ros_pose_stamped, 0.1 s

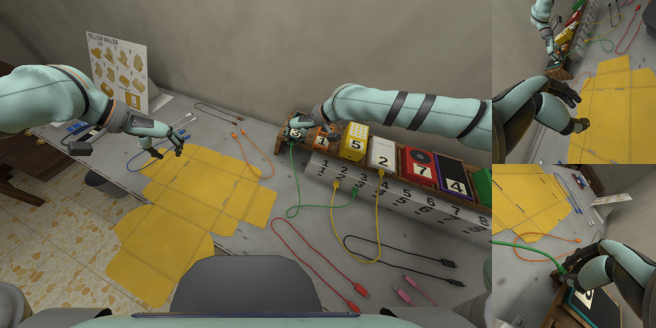R 520 -163 128, 6 -3 -100, 47 89 0, 6, tips 17 30 104, 26 48 105, 6 49 106. L 388 195 217, 0 0 -100, -37 93 0, 28, tips 13 -19 104, 20 -59 105, 5 -60 105. Base. Head 0 48. Camera 122 0 536, 59 0 -81, 0 -100 0
right_pose: {position: {x: 0.5202, y: -0.1633, z: 0.1282}, orientation: {x: 0.239, y: 0.970, z: -0.007, w: 0.031}}
right_gripper: {position: 0.0055}
right_thumb: {thumb_x: 0.0172, thumb_y: 0.0304, thumb_z: 0.1041}
right_index: {index_x: 0.0257, index_y: 0.0483, index_z: 0.1055}
right_middle: {middle_x: 0.0061, middle_y: 0.0487, middle_z: 0.1059}
left_pose: {position: {x: 0.3880, y: 0.1951, z: 0.2173}, orientation: {x: -0.187, y: 0.982, z: -0.001, w: 0.001}}
left_gripper: {position: 0.0277}
left_thumb: {thumb_x: 0.0128, thumb_y: -0.0191, thumb_z: 0.1041}
left_index: {index_x: 0.0202, index_y: -0.0593, index_z: 0.1055}
left_middle: {middle_x: 0.0054, middle_y: -0.0595, middle_z: 0.1049}
base: {forward: 0.0000, left: 0.0000, turn_left: 0.000}
head: {pan: -0.001, tilt: 0.839}

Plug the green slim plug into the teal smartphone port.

right_pose: {position: {x: 0.5201, y: -0.1630, z: 0.1268}, orientation: {x: 0.239, y: 0.970, z: -0.008, w: 0.031}}
right_gripper: {position: 0.0000}
right_thumb: {thumb_x: 0.0183, thumb_y: 0.0630, thumb_z: 0.0859}
right_index: {index_x: 0.0162, index_y: 0.0308, index_z: 0.0972}
right_middle: {middle_x: 0.0035, middle_y: 0.0309, middle_z: 0.0947}
left_pose: {position: {x: 0.3884, y: 0.1950, z: 0.2171}, orientation: {x: -0.187, y: 0.982, z: -0.001, w: 0.001}}
left_gripper: {position: 0.0281}
left_thumb: {thumb_x: 0.0132, thumb_y: -0.0188, thumb_z: 0.1039}
left_index: {index_x: 0.0202, index_y: -0.0594, index_z: 0.1054}
left_middle: {middle_x: 0.0054, middle_y: -0.0594, middle_z: 0.1049}
